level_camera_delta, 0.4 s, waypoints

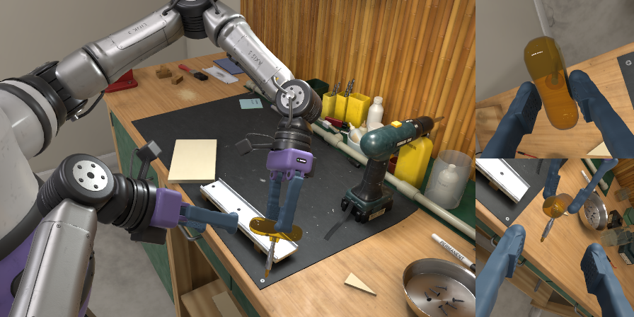R -39 423 468, 72 58 39, 68 -49 -55, 56. L 68 482 533, -19 75 -64, -35 55 75, 29. Camera 1513, 0 55 83, 100 0 0

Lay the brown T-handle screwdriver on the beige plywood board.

R536512484490505497500 L504502464482473517471
